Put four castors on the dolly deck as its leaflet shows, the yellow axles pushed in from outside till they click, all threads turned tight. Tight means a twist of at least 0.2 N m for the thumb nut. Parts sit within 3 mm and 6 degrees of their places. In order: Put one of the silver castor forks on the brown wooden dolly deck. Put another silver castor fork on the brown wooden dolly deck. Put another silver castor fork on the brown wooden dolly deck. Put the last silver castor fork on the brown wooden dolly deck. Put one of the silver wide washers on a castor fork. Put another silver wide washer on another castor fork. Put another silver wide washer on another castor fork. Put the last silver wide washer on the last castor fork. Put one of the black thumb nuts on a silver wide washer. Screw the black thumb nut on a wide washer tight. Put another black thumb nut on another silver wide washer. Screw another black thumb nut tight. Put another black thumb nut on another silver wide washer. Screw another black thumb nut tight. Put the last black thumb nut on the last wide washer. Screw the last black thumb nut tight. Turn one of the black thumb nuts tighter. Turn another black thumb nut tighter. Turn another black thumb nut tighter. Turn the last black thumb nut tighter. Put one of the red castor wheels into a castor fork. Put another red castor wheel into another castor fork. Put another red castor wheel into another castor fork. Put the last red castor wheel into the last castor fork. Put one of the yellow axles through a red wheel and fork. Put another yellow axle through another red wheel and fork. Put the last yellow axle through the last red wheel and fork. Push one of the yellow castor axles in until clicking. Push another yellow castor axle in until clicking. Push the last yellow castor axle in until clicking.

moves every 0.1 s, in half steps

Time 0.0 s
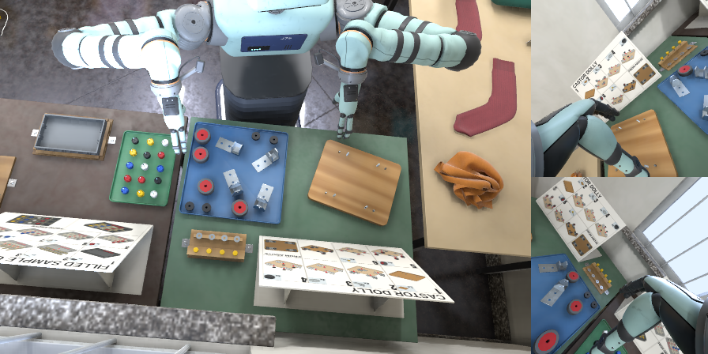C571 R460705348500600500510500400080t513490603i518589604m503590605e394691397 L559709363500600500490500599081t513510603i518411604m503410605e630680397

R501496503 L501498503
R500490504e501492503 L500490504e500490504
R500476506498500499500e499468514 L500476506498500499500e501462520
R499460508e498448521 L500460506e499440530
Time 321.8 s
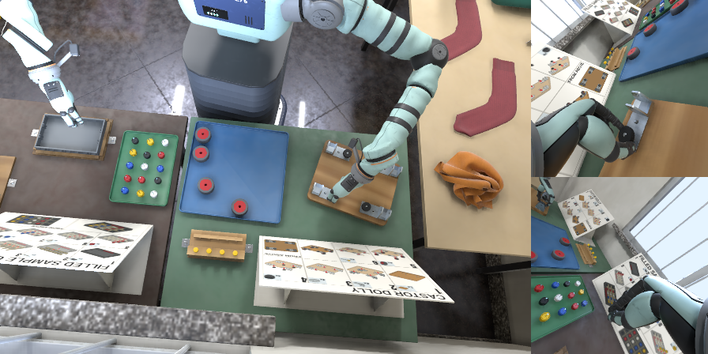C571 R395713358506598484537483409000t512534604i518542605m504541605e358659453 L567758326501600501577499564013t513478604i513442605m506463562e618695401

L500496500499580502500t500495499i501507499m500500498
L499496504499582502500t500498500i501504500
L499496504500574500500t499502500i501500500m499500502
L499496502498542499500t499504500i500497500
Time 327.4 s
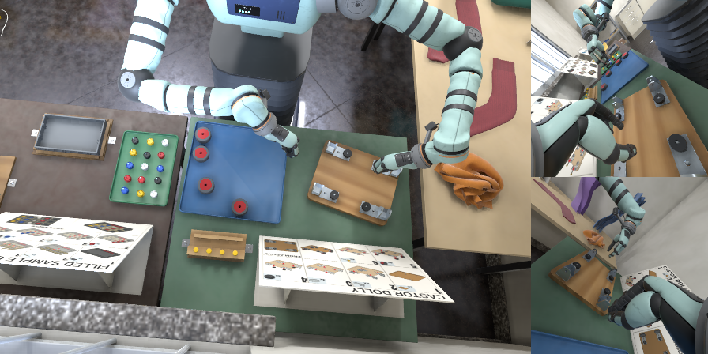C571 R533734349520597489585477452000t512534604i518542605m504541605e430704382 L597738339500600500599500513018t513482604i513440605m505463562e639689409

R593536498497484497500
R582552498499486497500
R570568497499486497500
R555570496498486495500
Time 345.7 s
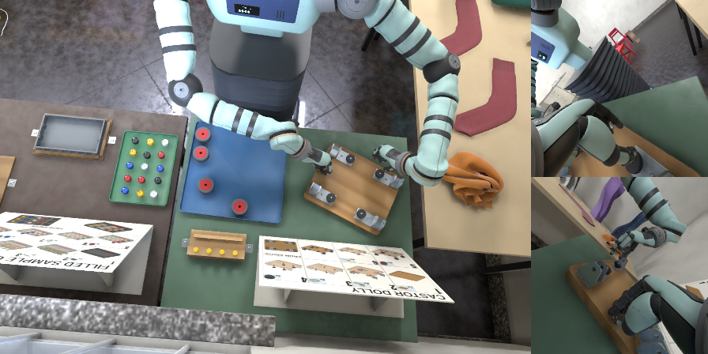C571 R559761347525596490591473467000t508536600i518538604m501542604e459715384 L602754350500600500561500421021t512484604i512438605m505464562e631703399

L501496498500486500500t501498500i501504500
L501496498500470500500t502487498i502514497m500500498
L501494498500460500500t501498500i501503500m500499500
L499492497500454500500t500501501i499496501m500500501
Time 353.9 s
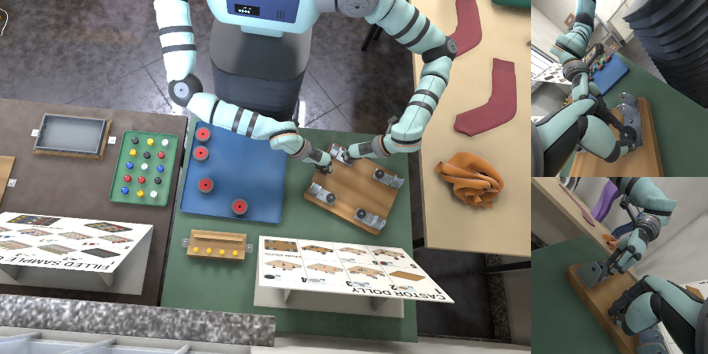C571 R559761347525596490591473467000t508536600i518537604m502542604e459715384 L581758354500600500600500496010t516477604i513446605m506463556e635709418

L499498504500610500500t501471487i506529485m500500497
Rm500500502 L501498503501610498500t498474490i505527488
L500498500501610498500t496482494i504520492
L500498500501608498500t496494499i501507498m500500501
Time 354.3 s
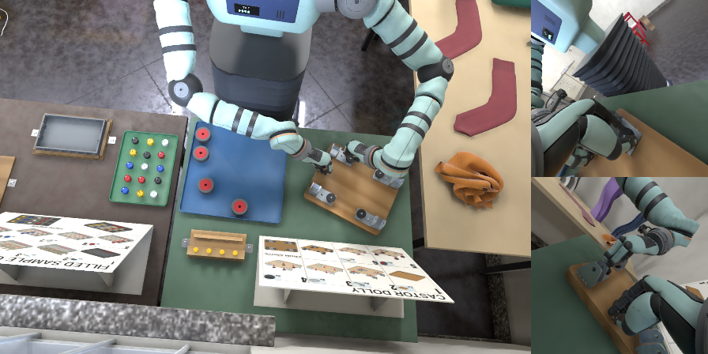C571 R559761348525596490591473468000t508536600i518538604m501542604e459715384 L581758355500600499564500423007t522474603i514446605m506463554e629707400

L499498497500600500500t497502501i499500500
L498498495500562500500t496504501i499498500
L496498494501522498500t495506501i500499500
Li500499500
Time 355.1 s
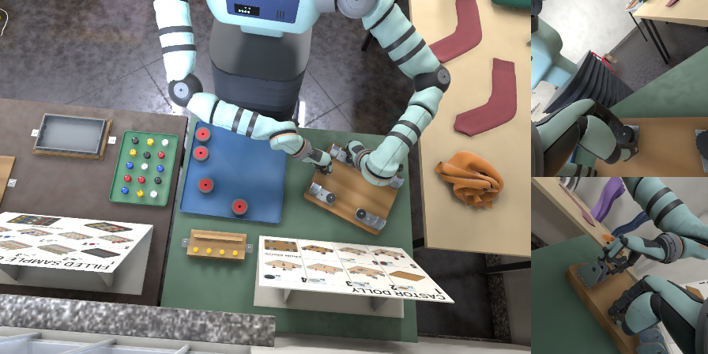C571 R559761347525596490591473468000t508536600i518538604m501542604e459715384 L581758355500600500533500406018t515482604i513439605m506464559e624705391

L499498502500426500500
L499498502500400500500i500501500m499500502
L500498500499392502500t499500500
L503498499499392502500e534514582
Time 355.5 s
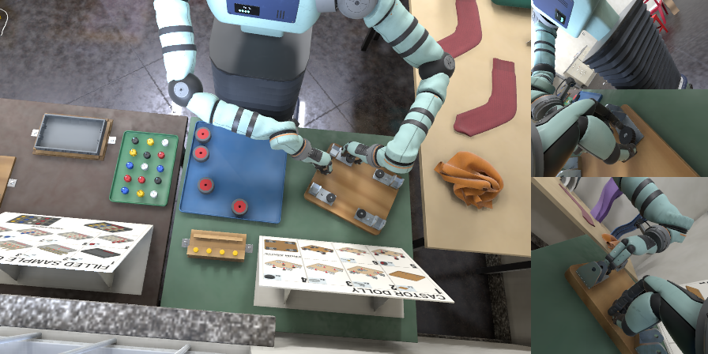C571 R559761347525596490591473468000t508536600i518538604m501542604e459715384 L581758355501600500589500454017t513482604i513440605m505464562e630708403

L500498500500392500500m500500501
L500498500500390500500
L500498500497392501500e522502586
L500498500497422503500
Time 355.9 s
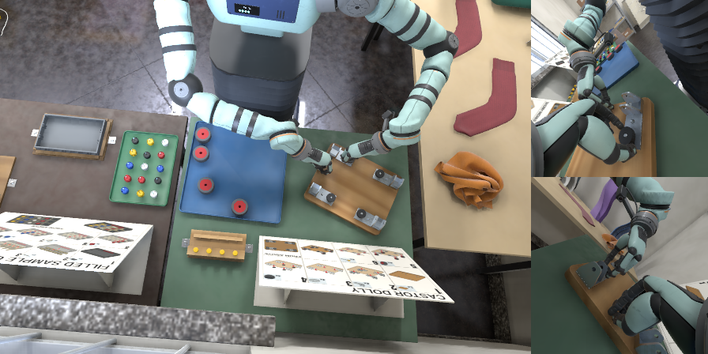C571 R559761348525596490591473468000t508536600i518538604m501542604e459715384 L581758355501600500595499531017t513482604i513440605m505464562e637709422

L498498499499464504500
hold
Li500499500
Lt500496500i500504500
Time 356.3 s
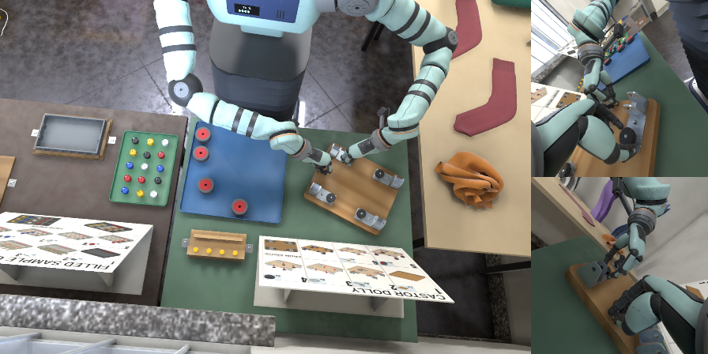C571 R559761347525596490591473468000t508536600i518538604m501542604e459715384 L581758355499600500592501539017t513481604i513439605m505464562e637709425

hold
Lt500496500
Lt500501500i500503500
Lt500502500i500503500
Li500503500
Lt500499500i500501500
Lt501481495i502515495m500500499
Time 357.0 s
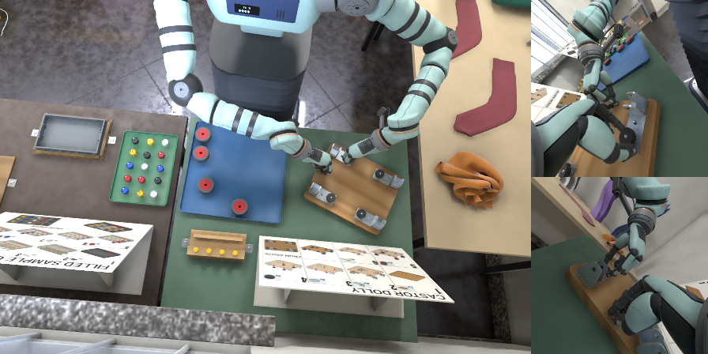C571 R559761348525596490591473467000t508536600i518538604m501542604e459715384 L581758355499600500592501539014t513481604i513445605m505464562e637709425

Lt503467487i505529486m500500497
Lt505460479i507536478
Lm500500497
Lt505461479i507536477m500500497
L499498502501530498500
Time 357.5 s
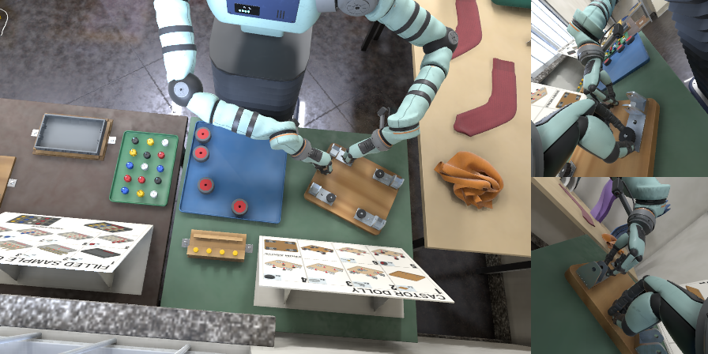C571 R559761347525596490591473467000t508536600i518538604m501542604e459715384 L581758355499600500592501539010t513477604i514447605m505464558e637709425

L499498502501574498500t506462480i507536478m500500497
L498498499500600500500t505464481i507534480
L499498502500608500500t501466483i507533482m500500497e471502416
L499498504500610500500t495468485i506531483
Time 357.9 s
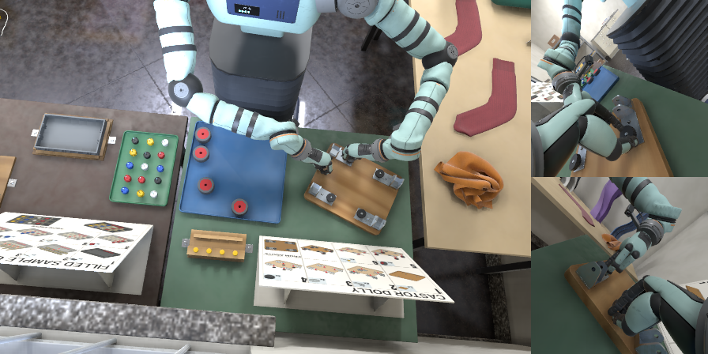C571 R559761347525596490591473467000t508536600i518538604m502542604e459715384 L581758354500600499596500473008t522476603i513446605m505464555e633708411

L500498504501610498500t495471488i506529486
L501496503501608498500t496486496i503515495
L499498497501608498500t499502500i500501500m500500501
L497498492501580498500t498506501i500498500
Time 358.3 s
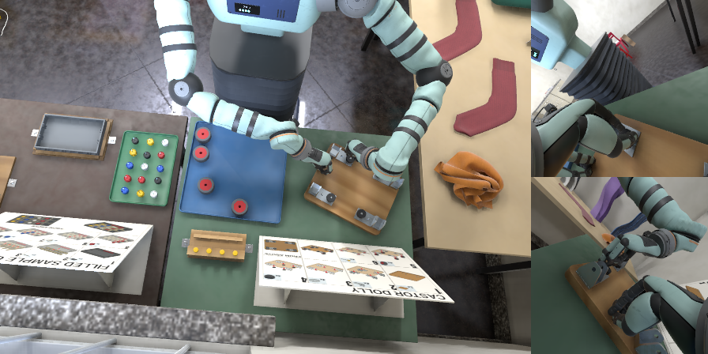C571 R559761348525596490591473467000t508536600i518538604m501542604e459715384 L581758356499600500545500411004t525471602i513446605m505464554e626706394

L496496494501536498500t496507501i499498500
Lt497505501i500499500
Lt499504500i500499499
Lt500502500i501500499
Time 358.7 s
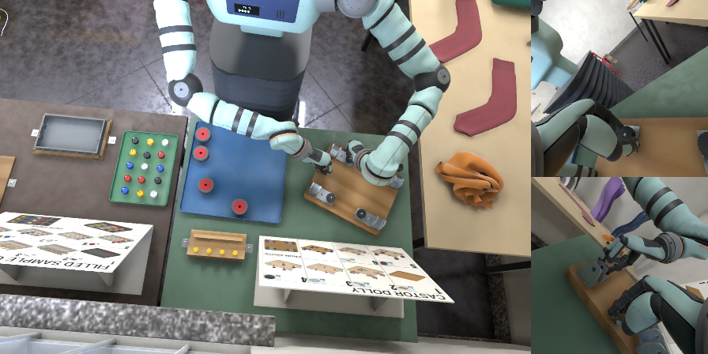C571 R559761348525596490591473467000t508536600i518538604m502542604e459715384 L581758355500600500530500405014t522479604i512442605m505464555e624705391

L501486498500498500500t497504501i500497500m500500503
L499466497500496500500t494503501i500496500m500500505
L495462491500486500500t493503501m500500505
L492474486500470500500t494501500i500499500m500500504e502498501
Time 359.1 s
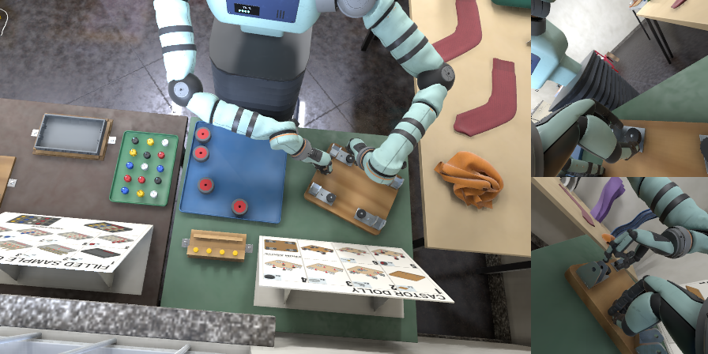C571 R559761348525596490591473467000t508536600i518538604m502542604e459715384 L580753354500600500535500406019t517482604i513438605m505464559e625701390

L488486480500458500500i500501501m500500503
L486494475500450500500t498500500
L484496470500446500500i500501500
L482496469500444500500t499500500
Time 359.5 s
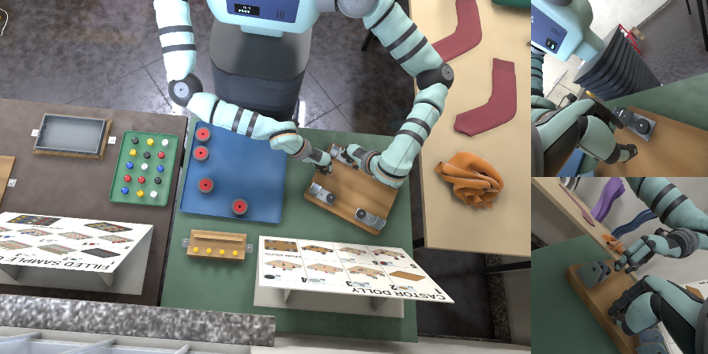C571 R559761348525596490591473467000t508536600i518538604m502542604e459715384 L577751348500600500566500425019t513482604i513439606m505464562e625703392

L484496470500444500500
L484498470499444502500
L484498470497444501500
L484498470498444499500
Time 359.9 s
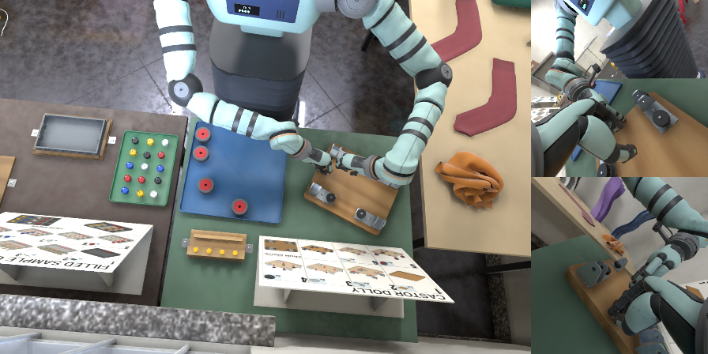C571 R559761348525596490591473467000t508536600i518538604m502542604e459715384 L574750342500600500592500460019t513482604i513439605m505464562e626705394

L484498470500444500500
L482500469499444502500
L482500469497444501500
L482498469498442499500
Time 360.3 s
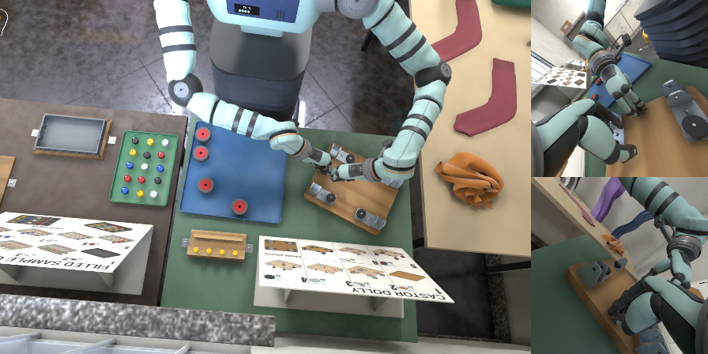C571 R559761348525596490591473467000t508536600i518538604m502542604e459715384 L570751335500600500600500503019t513482604i513439605m505464562e626707396

L484498470498444499500e499514508
L483502472499446502500
L484502474499450502500
L487502478498458499500
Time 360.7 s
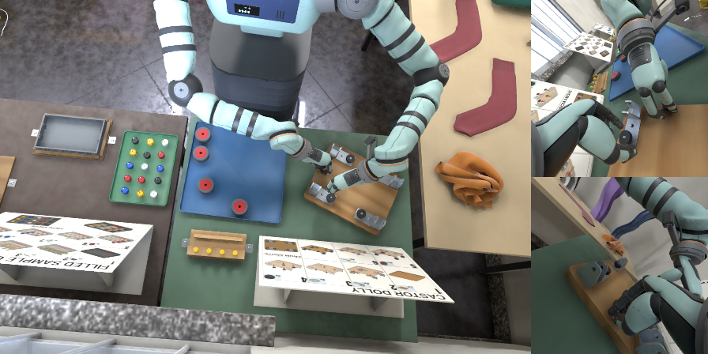C571 R559761347525596490591473468000t508536600i518538604m502542604e459715384 L566751328500600501590500543019t513482604i513439605m505464562e626709397

L488506480498472499500
L487512478498486499500
L489512483
hold
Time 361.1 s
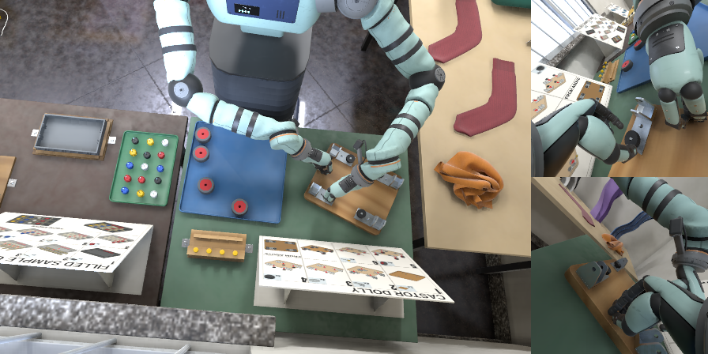C571 R559761347525596490591473468000t508536600i518538604m502542604e459715384 L564753324500600500584500555019t513482604i513439605m505464562e624711396

hold
L500498500
hold
L500500500
L501510498t500494499i500505499
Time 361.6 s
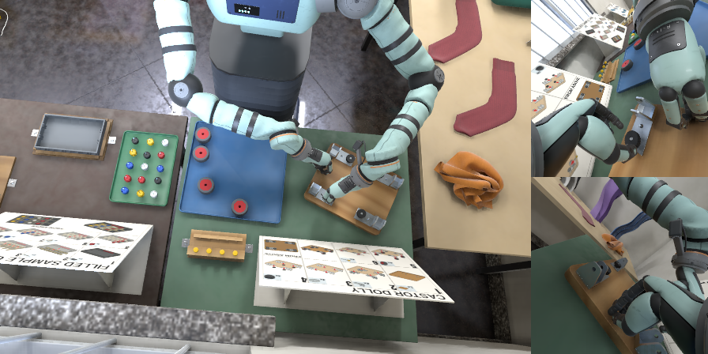C571 R559761348525596490591473468000t508536600i518538604m502542604e459715384 L564754324500600499584500555018t513482604i513439605m505464562e624711396

L501518498t500499500i500500501
L500516500t501493499i501506499m500500499
L500512500t500502500i500499500m500499500
L500508500i500499500
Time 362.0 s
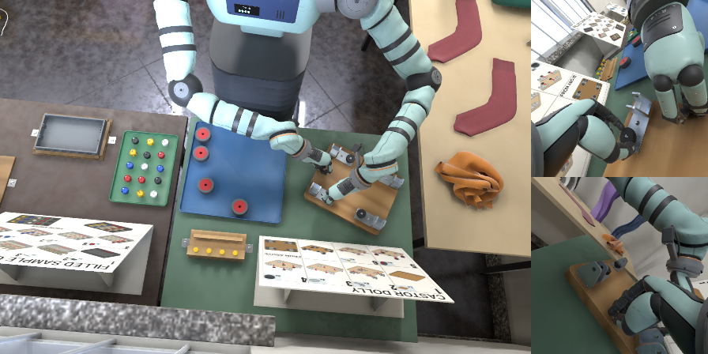C571 R559761348525596490591473468000t508536600i518538604m502542604e459715384 L564757323500600499584500555014t513479604i513442605m505464562e623713396

Lt500504501
Lt500502501m500500501
Lt500498500i500503500
Lt500494500i500505500
hold
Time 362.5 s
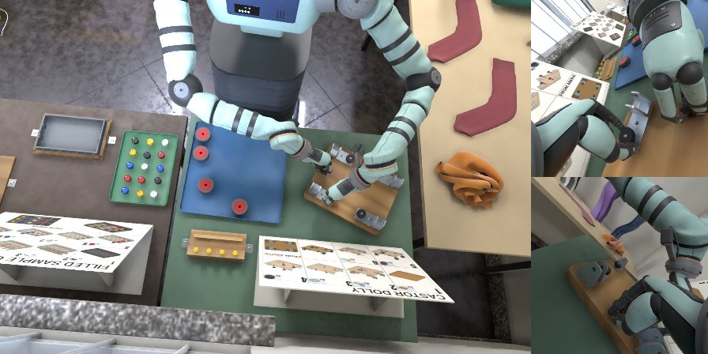C571 R559761348525596490591473468000t508536600i518538604m502542604e459715384 L564758323500600499584500555013t513479605i513443605m505463563e623714396

Lt500495500i500505500
Lt501491498i501509498m500500499
Lt502475491i504524490m500500497
Lt505463481i507536480
Lt505462480i506536479m500500497
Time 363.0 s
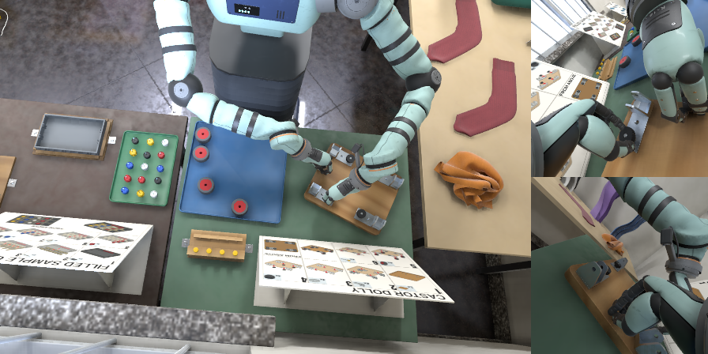C571 R559761347525596490591473468000t508536600i518538604m502542604e459715384 L564758323500600499584500555009t513476604i514445605m505463560e623714396

Lt505461478i505538477m500500497
Li507537477
L498498499500510500500t505464481i506535480m500500497
L500498500502550501500t505468484i506532483
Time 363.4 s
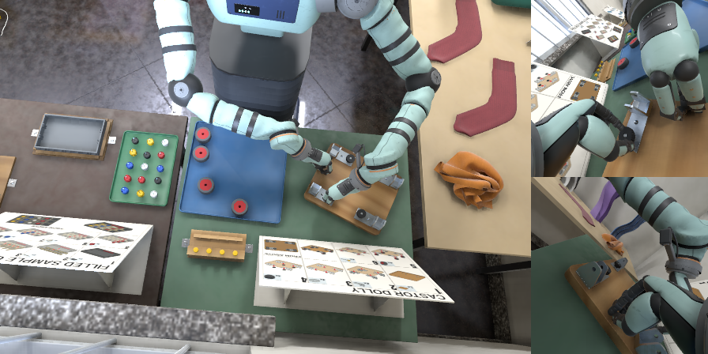C571 R559761348525596490591473467000t508536600i518538604m502542604e459715384 L564758323500600500588500547009t513476604i513445605m505463557e622713396

L500498500503590499500t504471487i505529486m500500497
L498498499500606500500t503474490i505526489
L498498499500608500500t501477491i505524490m500500498
L500498500500608500500t499478492i504522491m500499498
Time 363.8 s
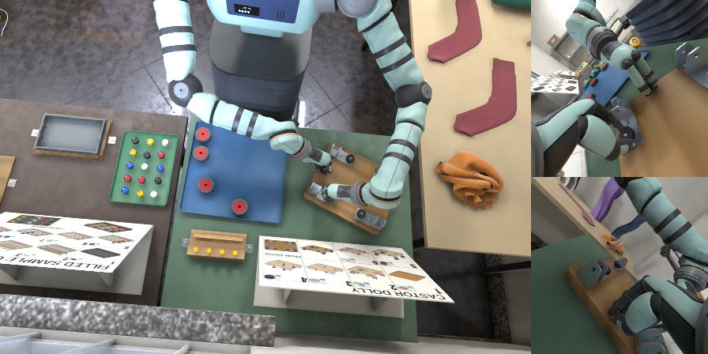C571 R559761348525596490591473467000t508536600i518538604m502542604e459715384 L564758323500600500595500469010t516476604i512445605m506463554e612711383

L499498502500608500500t499485495i503516495m500499499
L499498502501608498500t499496499i501505499m500500501
L500498500499588497500t499501500i500499500
L500496500499508497500t497501500
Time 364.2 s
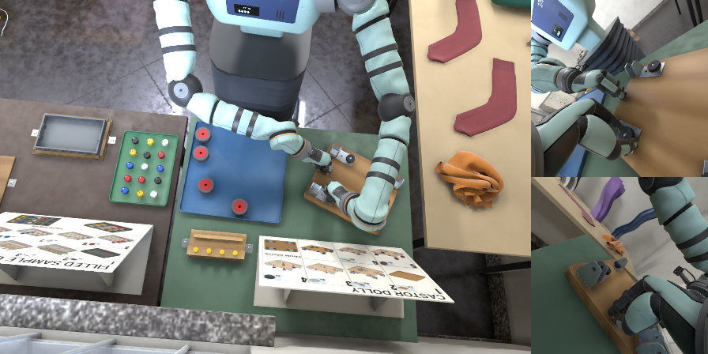C571 R559761348525596490591473468000t508536600i518538604m502542604e459715384 L563758323499600499557500418012t518478604i512443605m506463554e597705370

L500498500501428496500t497502500i500499500
L502498501501398498500t499502500i500498500
L504498501500392500500t499505500i500496500m500501502e570532568
L502500501500390500500t498504500m500501504
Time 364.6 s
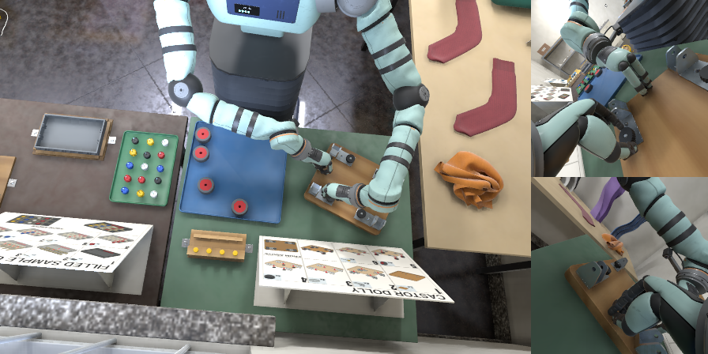C571 R559761348525596490591473468000t508536600i518538604m502542604e459715384 L564758323501600500598499479017t515482605i512440605m506464555e610710381

L500500500500390500500t498502500i500499500m500500505
L500498500499390502500m500500505
L500498500497400503500t499499500m500500504
L500496500497442503500m500500502
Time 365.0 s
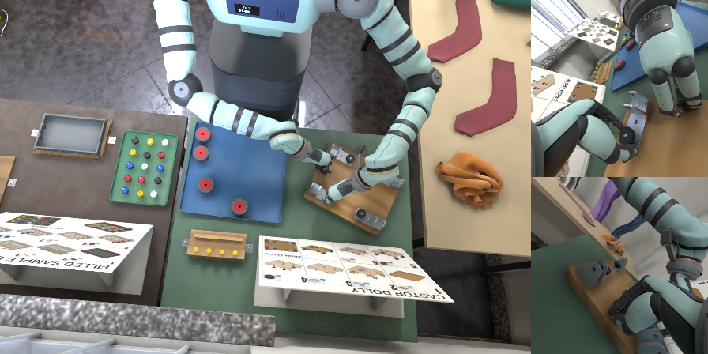C571 R559761348525596490591473467000t508536600i518538604m502542604e459715384 L564758323501600500586499551018t513482604i512440605m506464561e622712394

L498496499m500499502
R499522504 L498498499499496502500
Lt499497500i500504500
Lt499495500i500506500
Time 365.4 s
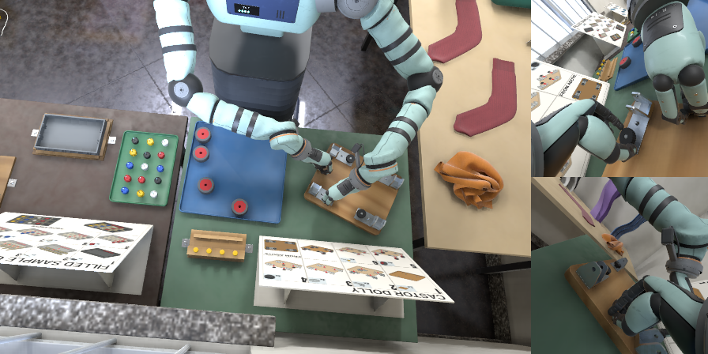C571 R559761348525596490591473467000t508536600i518538604m502542604e459715384 L564757323500600500584500555016t513481605i512441606m506463563e623712396

Li500506500
Lt500499500
Lt501487497i502513496m500500499
L500500500t503471489i505527488m500500497
Lt505460479i508537477
Li508536478m500500497
L500498500500510500500t505461479i508537477m500500497
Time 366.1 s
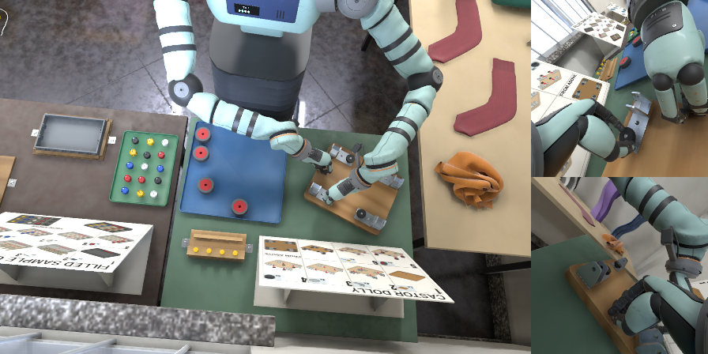C571 R559761347525596490591473467000t508536600i518538604m502542604e459715384 L564758323500600500584501555010t513477604i513446605m506463560e623712396

L500500500501550498500t504462480i508536478e480502475
L500500500501590498500t503465482i507534481m500500497
L499500502500606500500t500468485i506532484
L499500502500610500500t498472488i506529486m500500498
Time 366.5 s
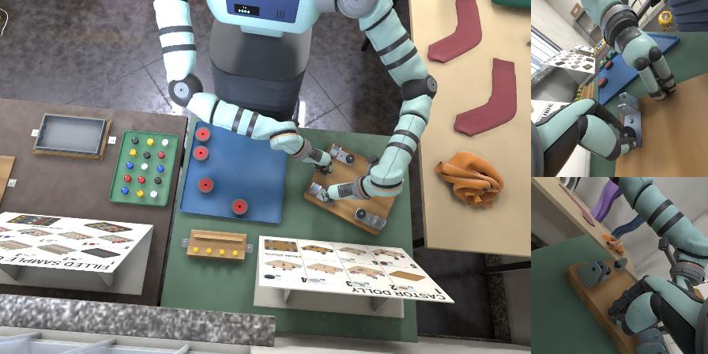C571 R559761347525596490591473467000t508536600i518538604m502542604e459715384 L564758323500600500600500501010t518476604i512445605m506463556e616711387

L499498502501610498500t495475490i505527488m500500498
L500498500501608498500t496483494i504519493
L499498497501608498500t497496499i501506499m500500501
L499498497499598497500t498502500i499499500
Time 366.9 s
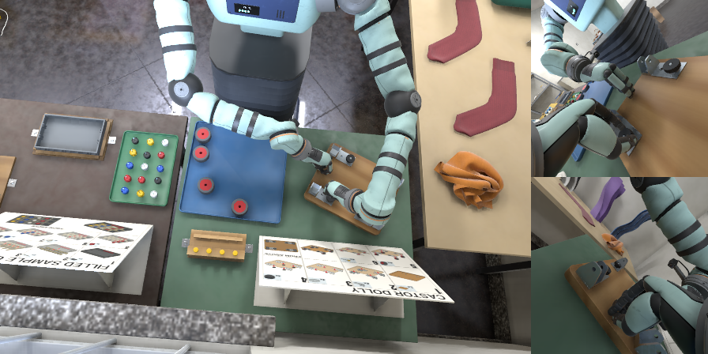C571 R559761347525596490591473467000t508536600i518538604m502542604e459715384 L564758324499600500567501426007t522474603i514445606m506463555e600706372

L498496495499558497500t497504501i499498500
Lt496505501i499498500
L500498500501502498500t498504500i500499499
Lt498505500i500497499m500500501
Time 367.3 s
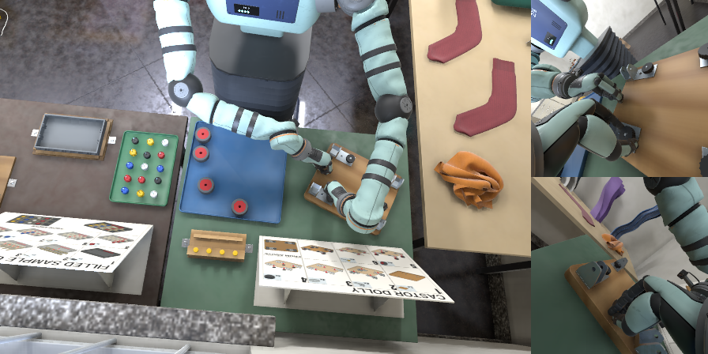C571 R559761347525596490591473468000t508536600i518538604m502542604e459715384 L564758323500600500546500411014t519478604i512441606m506463556e594704368

Lt496504500m500501504
Lt495502500
L502500501i500500501m499500504
L502502501500490500500t497500500i500501500
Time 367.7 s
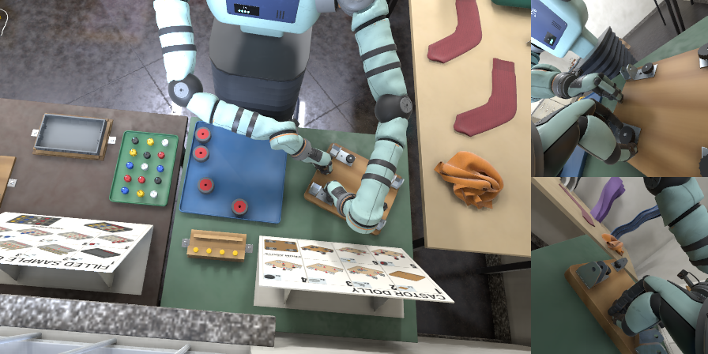C571 R559761348525596490591473467000t508536600i518538604m502542604e459715384 L564758323500600500546500411018t515482604i513439605m506464560e594704368

L501500503500450500500m500500502
L501500503500410500500
L502500501500394500500m500500501
L503498499500390500500
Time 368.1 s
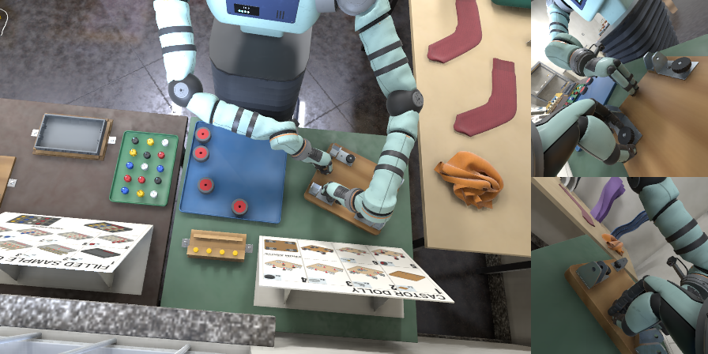C571 R559761347525596490591473468000t508536600i518538604m502542604e459715384 L564758323501600500587499451018t513482604i513440605m505464562e606708377

L502498501499390502500
L500498500499392502500e561522574
L500498500499392502500
L500498500497402503500
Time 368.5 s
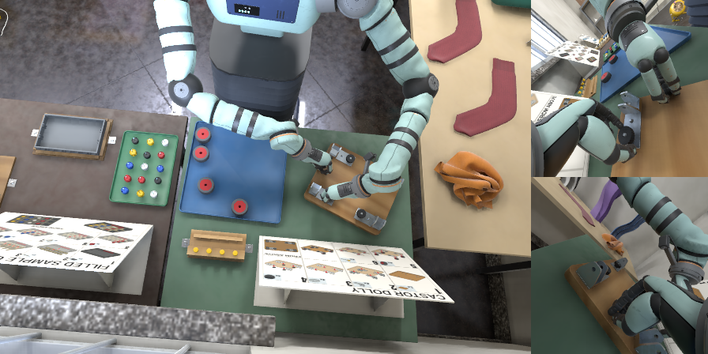C571 R559761348525596490591473467000t508536600i518538604m502542604e459715384 L564758323502600501595498531018t513482604i513440605m505464562e620712392

L500496500497442503500
hold
Rm500500502 L498500499499496502500
Lt500498500i500502500
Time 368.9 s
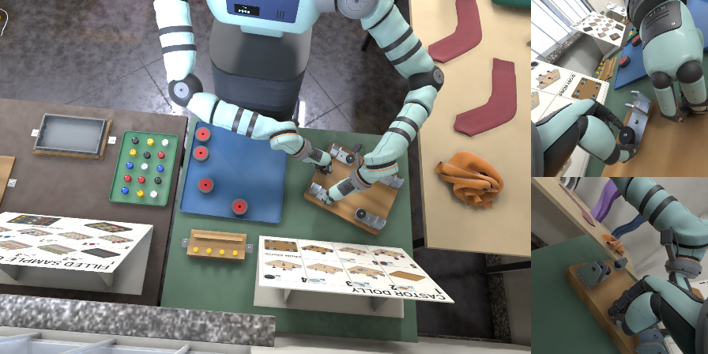C571 R559761347525596490591473467000t508536600i518538604m502542604e459715384 L564758323500600500584500555018t513482604i513440605m505464562e623712395

Lt500496500i500504500
hold
Lt500497500i500504500
Lt500502500i500504500
Lt500492498i501508498
Lt502479494i503520493m500500498
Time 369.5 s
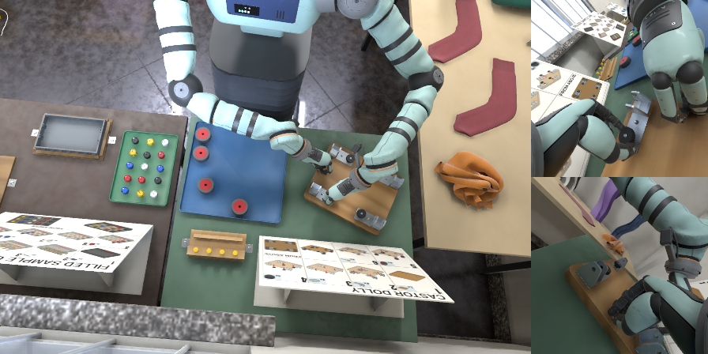C571 R559761347525596490591473467000t508536600i518538604m502542604e459715384 L564758323500600500584500555013t513479604i513444605m505464562e623712396

Lt502476492i503522491m500500497
Lt503476492i504523491
Lt503474490i505525489m500500497
Rm500501502 L499498502500512500500t504471488i505529486
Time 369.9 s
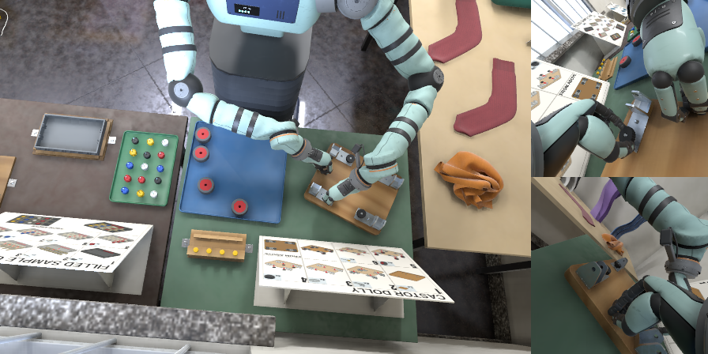C571 R559761347525596490591473467000t508536601i518538604m502542604e459715384 L564758323500600500584500555010t513477604i516445605m505463559e624712396

L499498502501550498500t504472488i502527487m500500497
L500498500501588498500t503480493i502521492e461500452
L500498500500606500500t501482495i503518494m500500497
Rt502508497i499495498m500497500 L500498500500608500500t498483495
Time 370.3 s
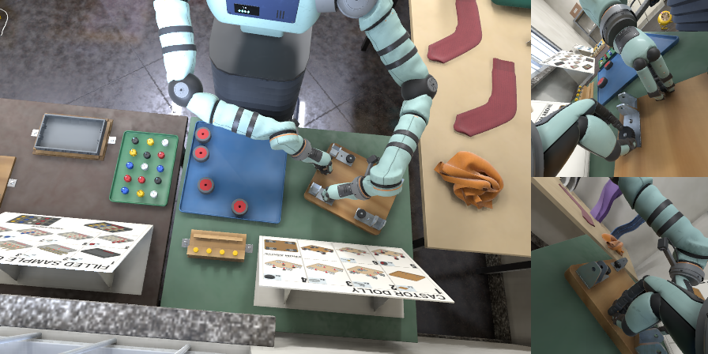C571 R559761347525596490591473467000t508536600i518538604m502542604e459715384 L564758323500600500600500500009t518476604i512445605m505463556e616711387

Rt505523489i498486493m501492497 L500498500500608500500t495479493i504523491m500500498
Rt508533478i497477485m502487493 L501498498501608498500t496485495i503518494
Rt508532479 L499498497501610498500t496497499i501506499m500500501
Rt507529480 L498498495501598498500t497505501i500499500
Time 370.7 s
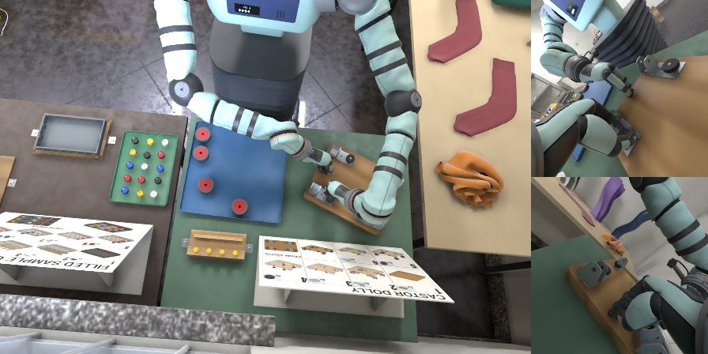C571 R559761348525596490591473467000t511543599i517535603m504542604e459715384 L564758324499600500567501426004t524470603i513445605m505463554e600706372

Rm500486493 L498496495499558497500t496507501i500498500
Rt506527481m500486493 Lt496506501i500498500
Lt498504500i500499499
Rt504522486i498484491m500488495 Lt499503500i500498500
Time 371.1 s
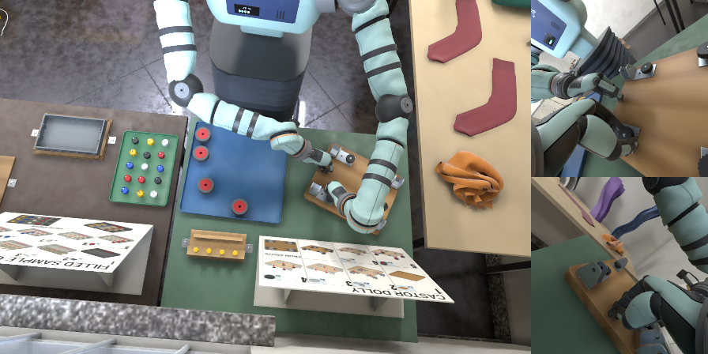C571 R559761348525596491591473467000t511544599i517534602m504542604e459715384 L564758323499600500546500411013t520478604i512441605m505463555e595704369

Rt503516491i500490495m500491497 L500498500
Rt501509495i500494497m500494498 L500498500501500498500t499503500m500500501
Rt500501499i502499500m500496500 L500486500501498498500t496503501m500500504
Rt500493503i504504502m501499502 L503468499500496500500t495503501m500500505
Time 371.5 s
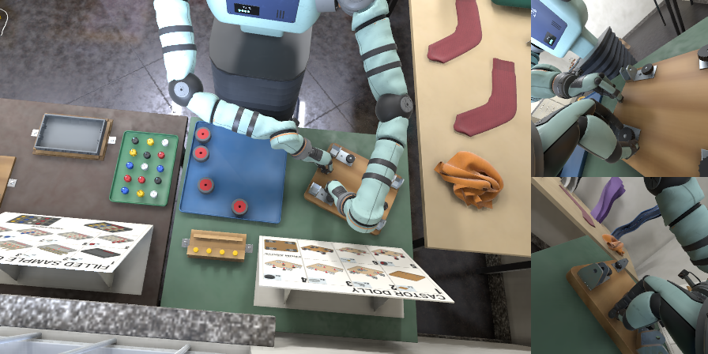C571 R559761348525596491591473467000t510544599i516535603m502543604e459715384 L564757323500600500547500412017t518481604i512440605m505464557e595704368

Rt500493504i504505502 L505466498500484500500t495502501m500500505
Rt499495503 L506478496500470500500m500500502
L509488495502458501500t498500500m500500502
Ri501502501 L511492494502448501500
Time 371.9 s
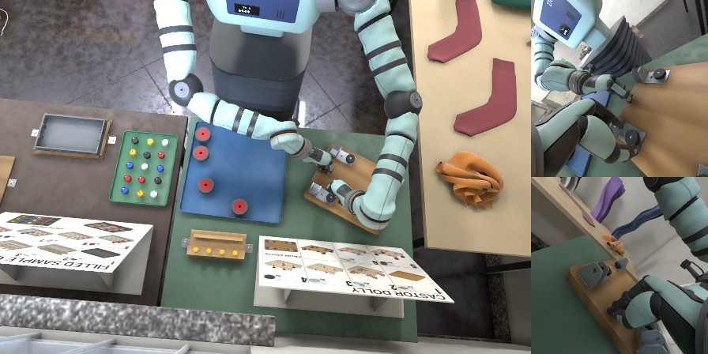C571 R559761348525596490591473468000t511541601i519538604m502542604e459715384 L566751322500600500564500423019t513483605i512439605m505464561e601702370

Rt498496501m500500502 L513494494500444500500
L516496493499444502500
Ri501502501 L516496491499444502500
Rt497495501 L516496491500442500500
